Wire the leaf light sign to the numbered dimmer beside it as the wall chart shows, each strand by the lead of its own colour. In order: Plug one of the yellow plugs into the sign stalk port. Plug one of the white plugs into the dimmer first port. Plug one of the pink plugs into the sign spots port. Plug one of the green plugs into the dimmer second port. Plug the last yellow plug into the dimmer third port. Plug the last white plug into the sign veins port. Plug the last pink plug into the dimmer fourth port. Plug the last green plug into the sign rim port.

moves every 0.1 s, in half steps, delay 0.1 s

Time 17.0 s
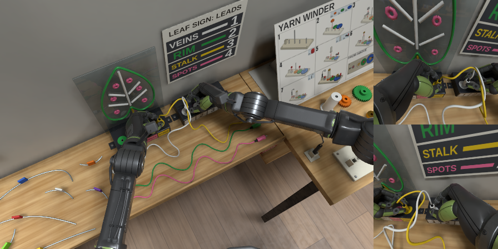C564 R502701364431571485474495596001t517535624i517557625m506545563r489543556l478542551e608656315 L477702351555570545563500423000t516464624i519442625m507455563r490457556l478458551e459669234

hold
L502518496497500501500
hold
hold
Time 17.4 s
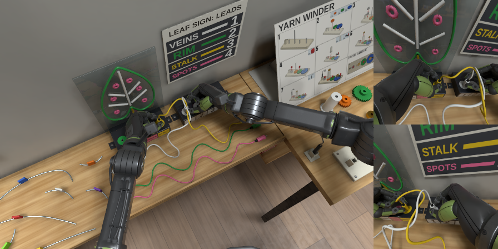C564 R502702364431571485474495596001t517536624i517558625m506545563r489543556l478542551e608657315 L477702351555570546563501423000t517464624i519442625m507455563r490457556l478458551e459670234

R502506496499500497500 L501506498497500501500
R501496498500500500500t500519493i502481492 L501496498500500500500t501483494i501519492
R501494498t500506498i501493498 L501494498t501494498i500507498
R502494496t501499500i501501500 L501494498t500501500i500499500
R502494496t501497500i501503500 L502492496t500503500i500497500
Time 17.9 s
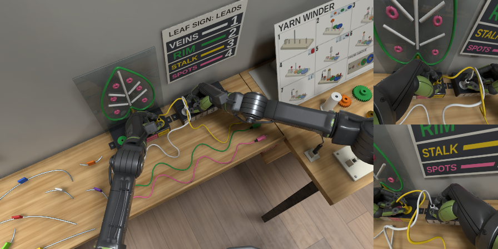C564 R502702364431571485474495596002t516535624i516558626m506545563r489543556l478542551e609656315 L477702351555570546563500423002t516465624i518441626m507455563r490457556l478458551e459670233

R502490496t501496500i500504500 L502490496t500503500i500496500
R508486498 L497486494
R516480500i500502500 L491480486i500499500m500500501
R530472498504500493500t499499500i499501500m500500502r500498504l501498503 L484472471496502507500t500501500i499499500m500501505r500501504l500501501
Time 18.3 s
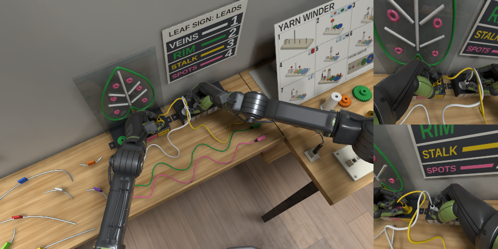C564 R503700364431571485474495596008t517531624i517563626m506545563r489543556l478542551e611655315 L476700350555570546563501423007t516468624i518437626m507455563r490457556l478458551e457669232

R543466496507498483500i499501500m500498507r500500504l500499503 L478468456491504516500t499502500i498499500m500500506l501502505
R550466491512496470500t498499500m500499507r500498506l501498505 L477466449483504527500i498499500m500500506r500502507l501503505
R552472487515496458500i499501500m500500504r500500504l500499503 L477472445477506540500i498499500m500500506l501502506e465458488
R553480485517496452500m500500502l500500502 L479478441474506545500r500501505e468456492
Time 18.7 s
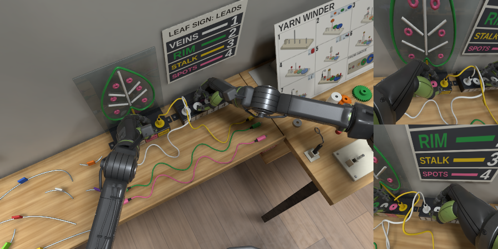C564 R514694363447584490471493595009t515530624i516564626m506543570r490541562l478540556e618647318 L470694339541584535560504420009t516470624i516436626m507456570r490459563l478461556e450663227

R554486484518496450500m500500502r500500502l500500502 L481484438472506544500i499500500m500501504r500500502
R553490481518496450500r500500502 L485490435472508544500m500500502r500500502l500500502
R554492479517496452500m500500502 L484492432472508544500
R554496479517496452500m500500502r500499501l501500501 L485498431472506544500
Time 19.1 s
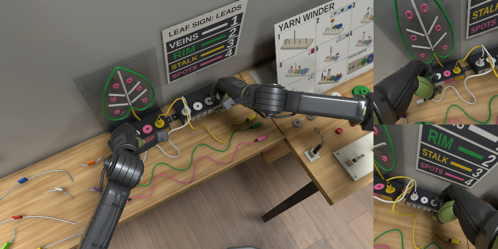C564 R525692360477597500466492594009t515530624i515564626m506543571r490541564l478540558e620639320 L466692326515597518555507417009t515470624i515436626m507457574r490460565l478461559e445656225

R554502479518496450500m500500502r500499501l501500501 L487502432472506544500
R553506478518496450500m500500502 L488506434472508544500
R550510479517496452500r500499501 L488512437472508544500
R545514479517496452500 L491516441472506544500e500486509
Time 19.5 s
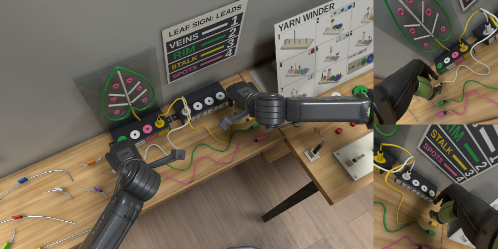C564 R539693357513598512461494592009t515530624i515564626m507543574r490541565l479539559e617634320 L461693311483599498549507413009t515470624i515436626m507456574r490460566l478461559e443653224

R541518479518496450500 L492518443472506544500
R537522481518496450500 L493520449472506544500
R532526483517496452500 L496526457472506544500
R525528486515498458500 L498528465475506539500
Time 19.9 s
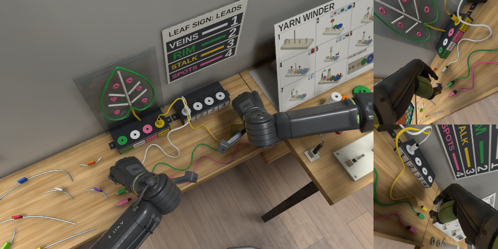C564 R549697353546585525456497590009t515530624i515564626m507543574r490540566l479539559e609634321 L458698299452585480543504410009t515470624i515436626m507456574r490460566l478461559e444652227

R520530488513498466500e451504499 L499530472480504533500
R514526491509498480500e464496499 L499526481488502518500
R509518496503500490500e482496499 L499520488495502509500
R504510497e491498500 L501510494
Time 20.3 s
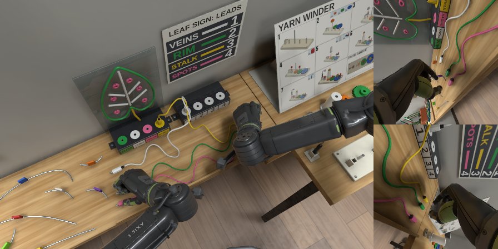C564 R553703352562571532455499589009t515530624i515564626m507543574r490540566l479539559e602634321 L456703294435571472540500408009t515470624i515436626m507456574r490460566l478461559e446655229

Re494504499
hold
hold
hold
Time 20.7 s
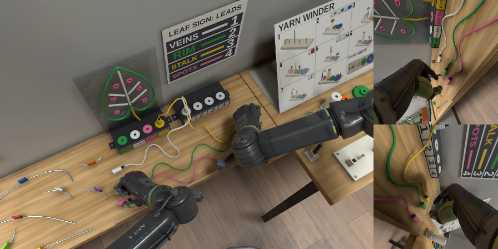C564 R553704352563571532455500589009t515530624i515564626m507543574r490540566l479539559e602634321 L457704293435571473539501408009t515470624i515436626m507456574r490460566l478461559e446655229

hold
R503506499 L504508497498498499500
R503518499 L504518497
R502528501 L504528497500496500500
R500534500 L504534497500494500500
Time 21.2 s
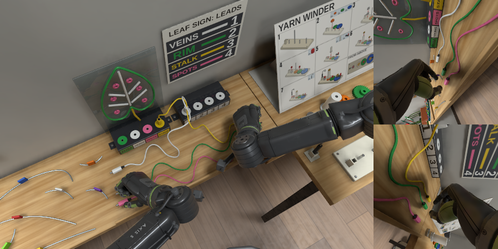C564 R553707352563571532455500589009t515530624i515564626m507543574r490540566l479539559e601636320 L457707293435571471540500409009t515470624i515436626m507456574r490460566l478461559e448657229

R501532498 L504530497
R501524498 L501524498500498500500
R501514498 L501514498e503502504
R501506498 L501506498
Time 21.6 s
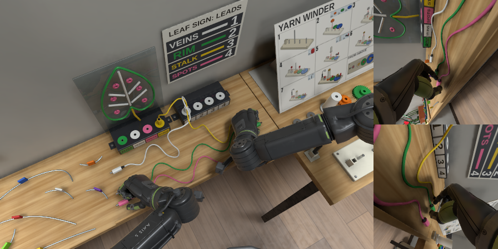C564 R553713352563571532455500589009t515530624i515564626m507543574r490540566l479539559e600639320 L457714293436571469543499410009t515470624i515436626m507456574r490460566l478461559e449659230

L501502498
hold
Lt500501501
R501500498
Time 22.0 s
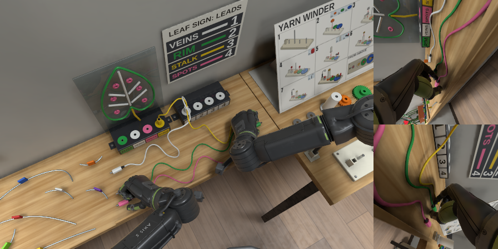C564 R553714352563571532455500589009t515530624i515564626m507543574r490540566l479539559e600639320 L457714293436571469543500410009t515470624i515436626m507456574r490460566l478461559e449659230

Ri500499499
hold
L501500498
R501500498t501504500i500496500 Lt501494500i501506500
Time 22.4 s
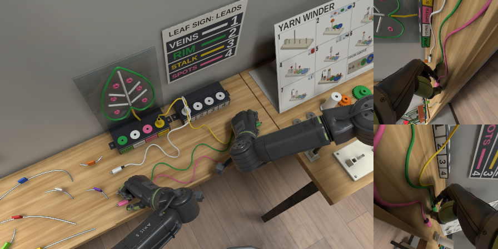C564 R553714352563571532455500589009t514530624i515563625m507543574r490540566l479539559e600639320 L457714293436571469543500410009t514470625i515436626m507456574r490460566l478461559e449659230

R503500499i500497500
Rt501505500 L499500497t501493500i501506500
Rt501504500i501495500 Lt500494499i501508499
Rt501504500 L500502496t501497499i501505499
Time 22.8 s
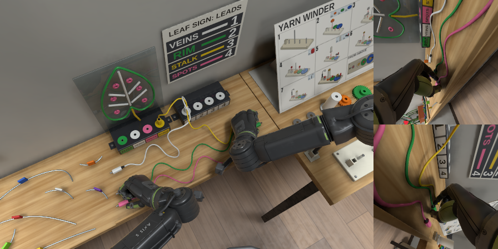C564 R553714352563571532455500589004t514533624i515562625m507543574r490540566l479539559e600639320 L457714293436571470543500410003t515465625i515439626m507456574r490460566l478461559e449659230

Rt501504500 Lt501492497i502510496m500500499r500500499l501499499
Rt501502499 Lt502487495i503515494m500500497r500500497l501499497
Rt501507497i501491497m500500498r500501498l500500499 Lt502485495i503517494
Rt501512496i502486495m500500497r500500497l500500497 L502500496m500500497r500500497
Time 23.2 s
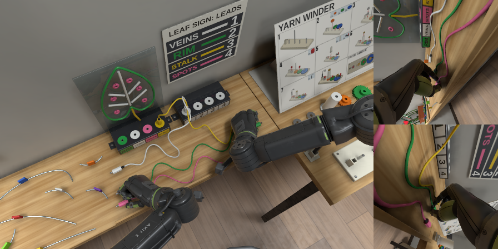C564 R553713352563571532455500589002t515535624i515561626m507543574r490540566l479539559e600639320 L457714293436571470543500410001t515464624i516440626m507456572r490460564l479460558e449659230

R501492498t502513495i503485494m500500497l501500497 L502492496m500500497r500500497l501500498
R499480497499500502500t501513496m500500497r500500497 L504480502499500497500m500500497l501500498
R492462502496502512500t501511497i502489496m500500497r500500497l501501498 L503462511506498489500t501488496i502514495m500500497r500500497l500500498
R484450505492504523500t501507498i501493498m500500497l500500498 L505450521513496480500t500493498i501509497m500500497r500500497l500500498
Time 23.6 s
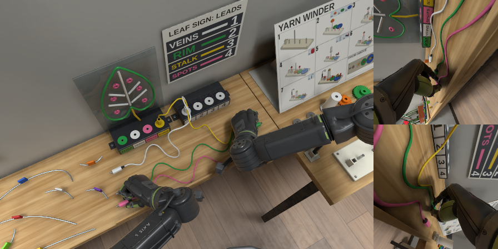C564 R553711352562572532455500589000t515536624i516559625m507543570r490540562l479540556e601637320 L458712294437572470543499410001t515464624i516441626m507456569r490460561l479460555e448658230

R478450507486504535500t501506499i500495499m500500497r500500497l500500498 L507450529521496468500t500494498i501508497m500500497l500500498
R475456509481504544500m500500497l500500498 L508454536526496460500i501508498m500500497r500499498l500499498
R469458511482504547500m500500497r500501498l500501498 L506460540527494458500t501493498i501507498e483484482
R466462513483506548500m500501498 L508464545528494456500t501492498r500498499
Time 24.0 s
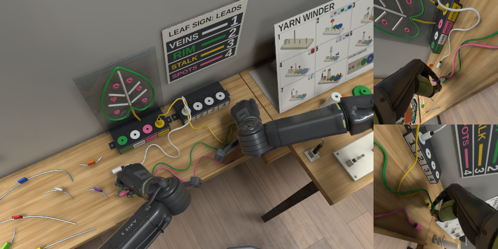C564 R546702354540589521458498591001t515535624i516560626m507544567r490540559l479540553e611632321 L460702301459589481547502412002t515465624i516441626m507456565r490459558l479460553e445654226

R462468516481506549500 L508466552528494456500
R459472517481504549500r500502499 L509470555528494456500i501508498
R457474518482504550500 L510474558528494456500i501507498
R457478518482506550500 L510480558528494456500t501491497i501509497
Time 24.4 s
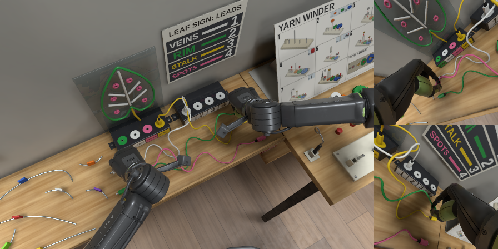C564 R536696357506600507463496593002t515535624i516560626m507544565r490542558l478541553e618633320 L463696314491600499552504415002t515465624i516441626m507456565r490458558l479459552e444655225

R457482518481506549500i501493498 L510484558527494458500t502490497i502510497m500499499r499499499
R456486519482504547500t501508497i501491497m500500499r500500499 L507488558529492459500t502488496i502512496l500499499
R456492519482504547500t502510497i502490497m500500498l500501499 L508492557530492457500t502487496i502513496e511520501
R458498519481506549500t502511496i502489496r500501498 L507496554528494456500t502485495i502514495m500500499r500500499e512520502
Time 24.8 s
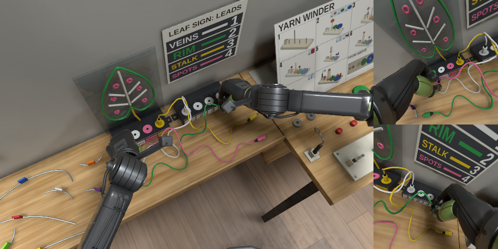C564 R523693362466594492469497595001t515536624i516559625m507545564r490542557l478541552e620638319 L466693329526594523559503419002t515465624i516441626m507455564r490457557l478458552e446659225

R463502519482506550500t502512496i502488496l500501499 L505502550528494456500i503515494e516526504
R465506518483504548500t502514495i502486495 L503506549529494459500
R468510517486504538500 L501512544523496465500
R472512519489504528500m500501499 L500514538518496475500
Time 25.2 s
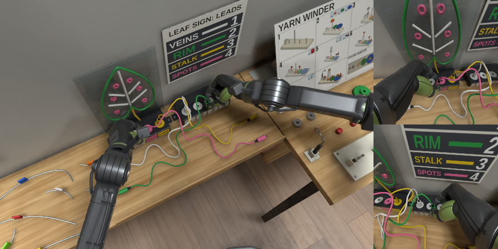C564 R515694365439578483472499596001t515536624i516559625m507544563r490543556l478542551e620646318 L468694340549578539562500421001t515465624i517442626m507455563r490457556l478458551e450664226

R478512515495502518500t502511496i502489496 L500514530509498487500t502487496i501512496
R487510511t501507498i501493498 L499512518t502489497i501511497
R495504504t501505498i500494498m500500501 L498506508t502493498i500506498
R500502500m500499502r500499501l501499501 L500502500502498501500i500507498m500500501
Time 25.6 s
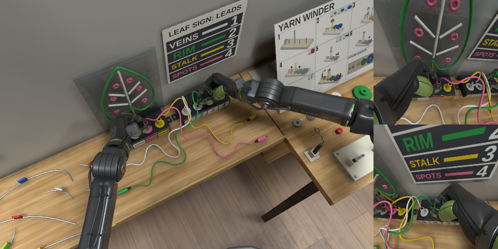C564 R511696369431570481474500596002t515536624i516559625m507545563r490543556l478542551e616648318 L467697346556571544563499422002t515465624i516441626m507455563r490457556l478458551e453666229

R501500498i501494498 L501498498t501493498r500500501l501500501
R499500497
L501498498
hold
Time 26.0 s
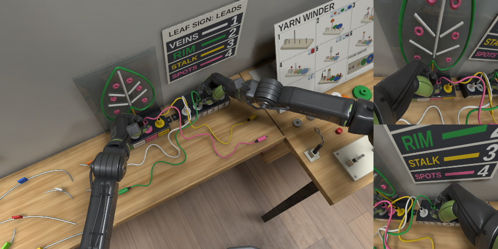C564 R511697369431570482474500596002t515535624i516559625m507544564r490542557l479541552e615649318 L467697347555571545563500423002t515465624i516441626m507455564r490457557l479458552e453666229

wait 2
Lm499501501l500501501
hold
R502500496498500504500 L502500496504500497500
R502504496494500506500 L501502494506500497500
R504508497494500506500 L501506494506500497500
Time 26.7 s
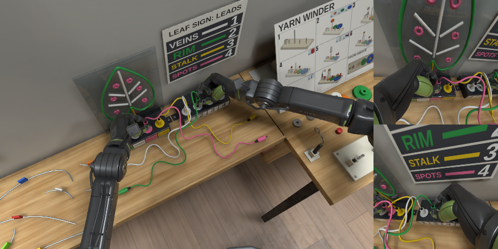C564 R511697369430569481474500596002t515535624i516559625m507544564r490542557l479541552e616649317 L467698346556569546563500423002t515465624i516441626m506456565r490457557l478459553e453667228

R502508496498500504500 L502508496
R502508496 L502508496
R500506496 L503506499
L501504498
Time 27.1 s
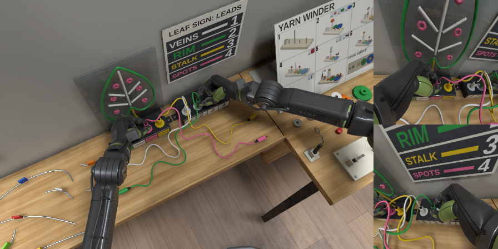C564 R511699369429567480474501596002t515535624i516559625m507544564r490542557l479541552e616650317 L467699346557568547563501423002t515465624i516441626m506456565r490457557l478459553e454668227

R502502496
hold
Rt502507498r499500501 Lt501492498i502509497m500499500
Rt502508498i501493498r499500500 Lt501490497i502511496m500499499l500499499
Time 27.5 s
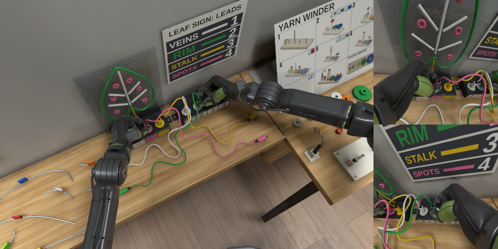C564 R511700369429567480474501596002t515535624i516559625m507544564r490542557l479541552e615650317 L467700346557568547563501423001t515465624i516441626m506456565r490457557l478459553e454668227

Rt501510497i501491497m500500499r500501499 Lt501489497i502512496r500500499
Rt502513496i502487496l500501499 Lt501484495i502515495
R499502497t502520493i503480492 L501502498t502477491i504522491
R500504496t502524491i504477490 L501504498t502474489i504525489
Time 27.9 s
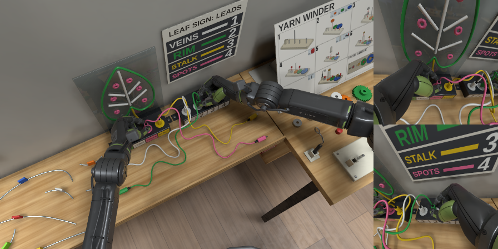C564 R511700369429567480474501596001t516536624i516559625m507544564r490543557l478541552e615650317 L467700346557568547563501423001t516464624i516441626m506455564r490457557l478458552e454668228

R500508496t502524490 L502508496i505526488m500500499l500500499
R502510496i504477489 L502510496
R502514496i503476489 L502514496r500499499
R502516496m500501499 L502516496
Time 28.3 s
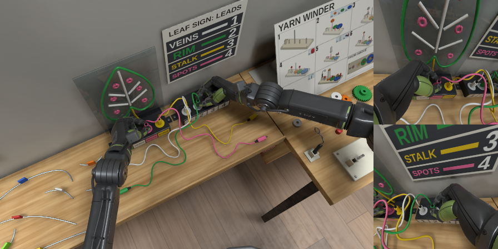C564 R511700368428567480474501596000t516537624i519559625m507544563r490543557l478542551e615651317 L467700346557567548563502423000t516463624i516441626m506455563r490457557l478458551e454669227

R500516496 L502518496
R500520496 L502522496
R500522496 L502520496
R500520496 L502518496
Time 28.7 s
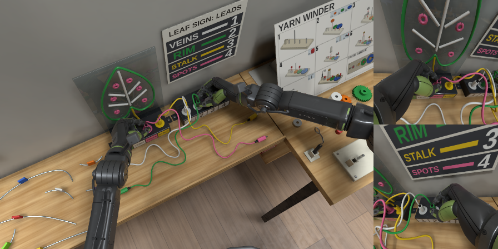C564 R511702368428567480474501596000t517537624i519559625m507545563r490543557l478542551e615652317 L467702346557567548563502423000t516463624i516441626m506455563r490457556l478458551e455669227

R500516496 L503518495
hold
hold
R502504496 L502506496497500501500
R502494496500500500500t501517494i500481492 L502494496t501482493i503520492
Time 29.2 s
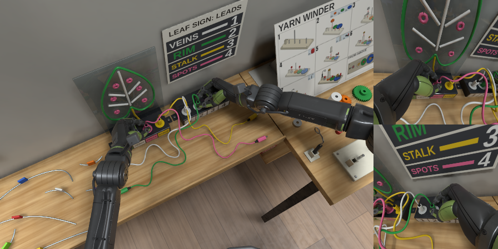C564 R511702368428566480474501596000t517537623i519559625m507545563r490543557l478542551e615652317 L467702346557567548563502423000t516463624i516441626m506455563r490457556l478458551e455670227

R500492496t501506498i500493498 L502492496500500500500t500494498i501507498
R502492496500500500500t501499500i501501500 L502492496t500501500i500499500
R503492495t501497500i502503500 L502490496t501503500i500497500
R502490496t501497500i501503500 L500488496t501504500i500495500
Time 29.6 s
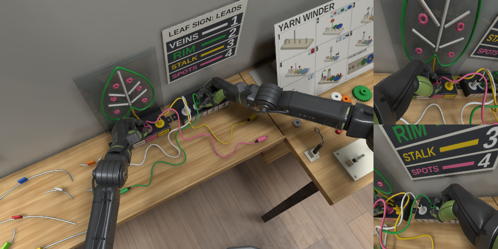C564 R511701369428567480474501596003t516535624i518561626m507545562r490543557l478542551e616651317 L467701346556567548563502423003t516465624i516439626m506455563r490457556l478458551e454670227

R506484497 L497484494t500505500i499496499m500502503r500502503l501502504
R514480499501500498500i501501500 L492482489499502502500i499498499m500501507r500501503l500501503
R528470499505500491500t499498500i499500500m500499505r500500503l501498502 L484472480495502509500t499502500m500501505r500502506l501502506
R540464497509498480500t499497500i498500500m500498507r500498506l500499503 L476464469490504519500m500500503r500501503l500500503
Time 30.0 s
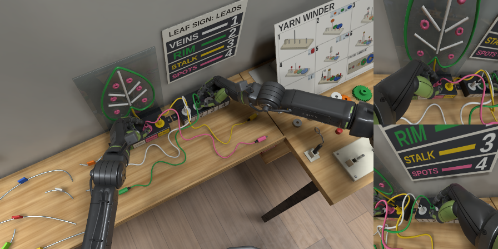C564 R515698369430569481474500596006t517533624i518563625m507545563r490543557l478541552e619649317 L465698343555569547563503422009t516470624i515435625m506457568r490458559l478460554e452668225

R542464493513494466500i497501500m499499508r500499504l501498506 L477464467483506532500m500500502l500500503
R540472489518494458500t499498501m499499507r500497504 L482472470477508540500r500502503l500500502e476454507
R538480489521494452500m500500502r500498504l500500503 L483480473474508545500m500500502
R539486487519494451500m500500502l500500502 L482484470474508545500m500500502r500501503
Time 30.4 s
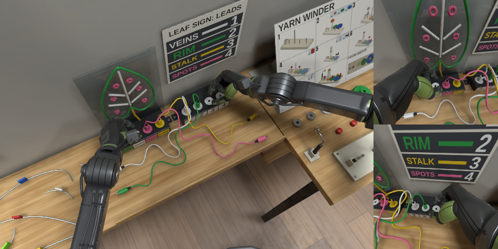C564 R523693368450586487470497595009t516530624i516564626m506543572r490540562l479539557e623640319 L460693337538586534558506419009t516470624i515435625m506457570r490460563l478460558e446659225

R538490484519492451500m500500502l500500502 L485490469474508545500m500500502r500500502l501500501
R539494482519492451500r500501501 L487494470475508546500m500500502
R539498482521494452500r500501501 L488498471475508546500m500500502r500499501l501500501
R537502481522494451500 L488502471474508545500m500500502r500499501
